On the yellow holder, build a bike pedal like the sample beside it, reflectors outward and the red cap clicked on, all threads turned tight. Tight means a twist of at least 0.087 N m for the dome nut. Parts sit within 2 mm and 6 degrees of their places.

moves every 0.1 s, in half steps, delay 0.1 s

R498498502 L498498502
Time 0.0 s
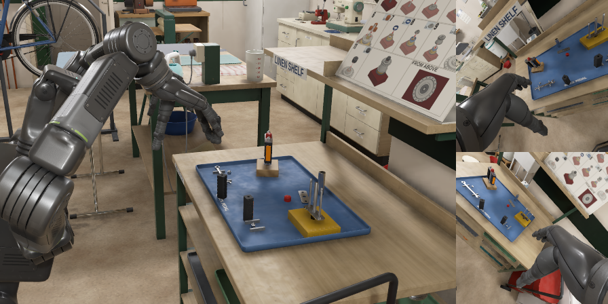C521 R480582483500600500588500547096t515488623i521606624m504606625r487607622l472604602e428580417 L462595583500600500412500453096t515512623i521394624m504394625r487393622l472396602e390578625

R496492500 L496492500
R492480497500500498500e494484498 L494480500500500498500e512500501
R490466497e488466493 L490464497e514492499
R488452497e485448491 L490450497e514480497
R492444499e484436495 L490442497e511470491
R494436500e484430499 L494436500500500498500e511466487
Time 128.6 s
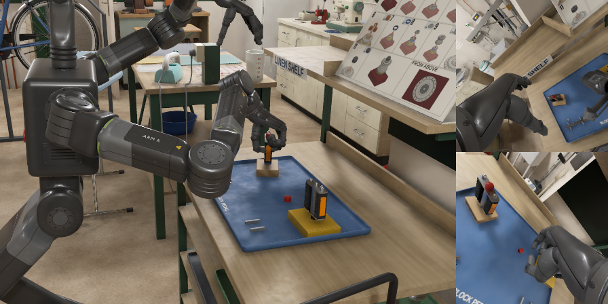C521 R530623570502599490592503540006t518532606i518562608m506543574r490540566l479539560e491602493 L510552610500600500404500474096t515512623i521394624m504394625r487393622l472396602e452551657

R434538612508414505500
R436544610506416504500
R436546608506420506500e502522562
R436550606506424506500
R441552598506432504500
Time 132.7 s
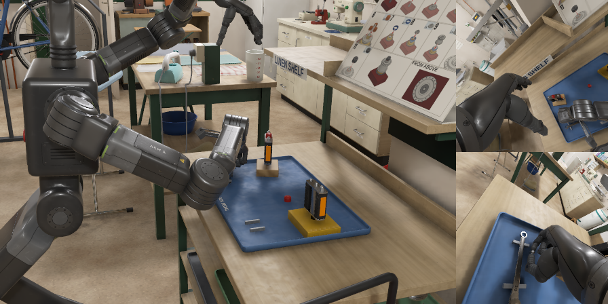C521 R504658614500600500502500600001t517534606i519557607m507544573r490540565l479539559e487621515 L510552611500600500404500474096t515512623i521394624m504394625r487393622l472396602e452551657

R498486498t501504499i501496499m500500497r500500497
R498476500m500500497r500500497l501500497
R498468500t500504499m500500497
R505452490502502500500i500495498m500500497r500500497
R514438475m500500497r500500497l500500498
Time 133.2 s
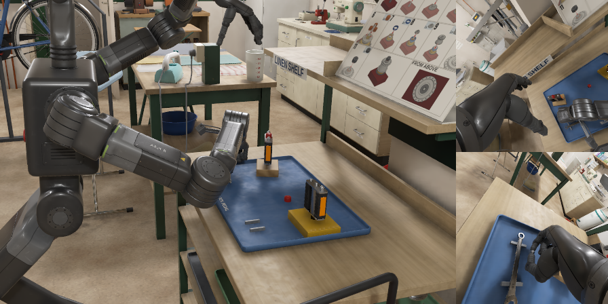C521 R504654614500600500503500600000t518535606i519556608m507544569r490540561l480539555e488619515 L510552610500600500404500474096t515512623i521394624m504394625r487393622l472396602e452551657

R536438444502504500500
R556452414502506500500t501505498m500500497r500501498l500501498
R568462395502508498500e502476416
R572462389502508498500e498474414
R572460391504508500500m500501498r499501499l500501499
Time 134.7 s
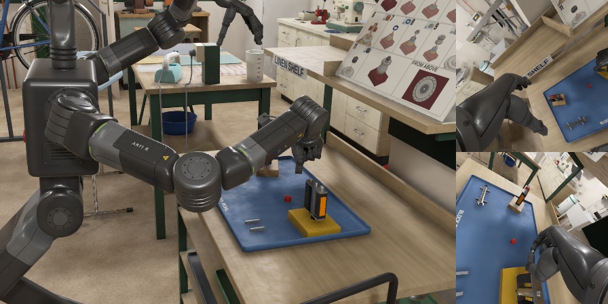C521 R550625545501600507520493598000t518535606i519556608m507545563r490543556l478542551e486602478 L510552610500600500404500474096t515512623i521394624m504394625r487393622l472396602e452551657

R527506456500504500500
R511512481
hold
hold
hold
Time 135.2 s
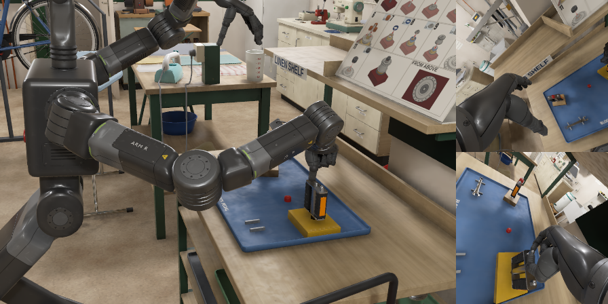C521 R555626537502600507523492597000t518535606i519556608m507545563r490543556l478542551e486601477 L510552610500600500404500474096t515512623i521394624m504394625r487393622l472396602e452551657

hold
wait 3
R496498504
hold
hold
hold
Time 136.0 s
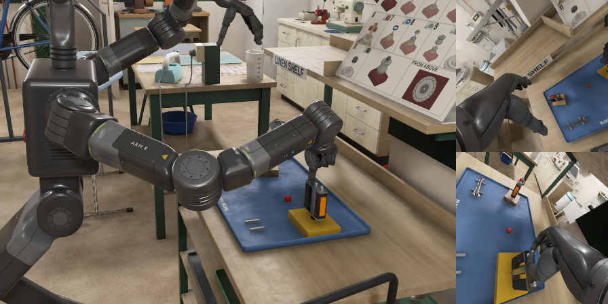C521 R555626538502600507523493597000t518535606i519556608m507545563r490543556l478542551e486601477 L510552610500600500404500474096t515512623i521394624m504394625r487393622l472396602e452551657

R498498502500500494500
R498502502501500490500
R498504502
R498504502
R498504502
R498506502
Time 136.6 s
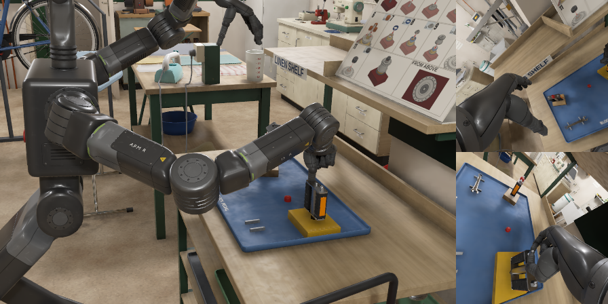C521 R555627538506600508522491597000t518535606i519556608m507545563r490543556l478542551e485602476 L510552610500600500404500474096t515512623i521394624m504394625r487393622l472396602e452551657

Rt500504498i501495497
hold
hold
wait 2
R496498502500508500500t500507497i501493496
R496498502500516500500t501509496i502491495
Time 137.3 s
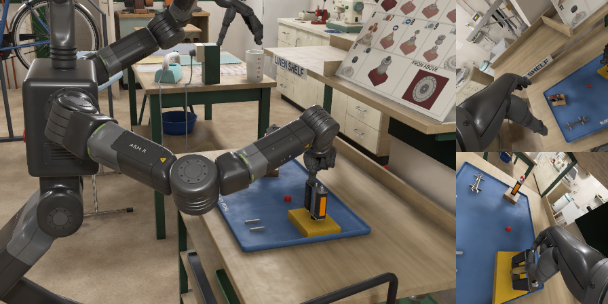C521 R556628538506600508522491597000t517535606i519556608m507545563r490543556l478542551e484602476 L510552610500600500404500474096t515512623i521394624m504394625r487393622l472396602e452551657

R496498502500528498500
R498498502500540498500t501510496
R496498502500564500500
R496498500500584500500
R496498500500598500500
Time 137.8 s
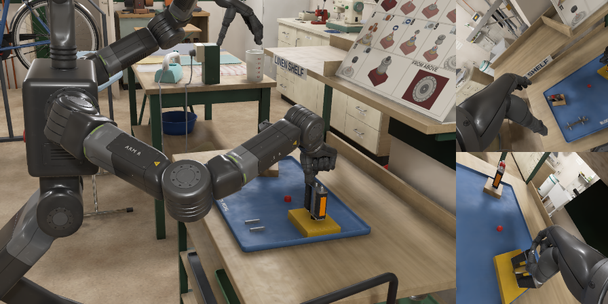C521 R556628537508600505554491584000t517535606i519556608m507545563r490543556l478542551e481603471 L510552610500600500404500474096t515512623i521394624m504394625r487393622l472396602e452551657

R496498502500602500500
R496498502500604500500
R496498502500606500500e523502538
R496498502500606500500
R496498502500608500500
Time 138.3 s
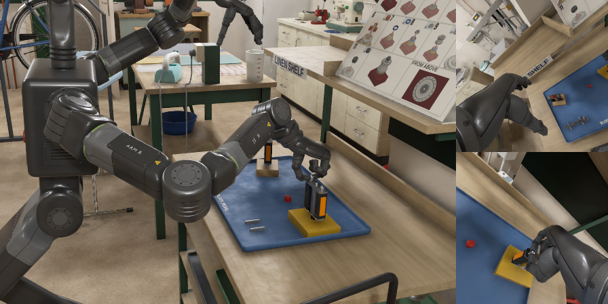C521 R555628537509600498598492516000t516536606i519556608m507545563r490543556l478542551e481603471 L510552610500600500404500474096t515512623i521394624m504394625r487393622l472396602e452551657

R496498502498608500500
R496498504498606500500
R496498504498596500500e535496595
R496500504500582500500e531470574
R498500506498570500500e530424550
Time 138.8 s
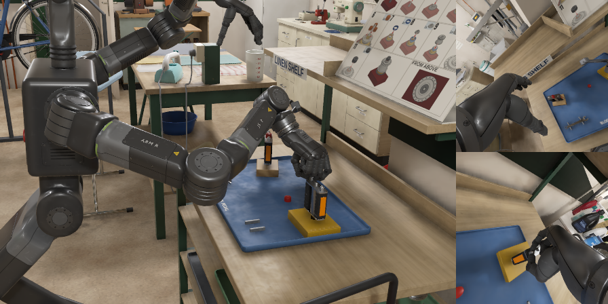C521 R555628536504600492579492439000t516536606i519556608m507545563r490543556l478542551e490605490 L510552610500600500404500474096t515512623i521394624m504394625r487393622l472396602e452551657

R498498502498554500500e524418534
Rt503509496i501490494
hold
hold
hold
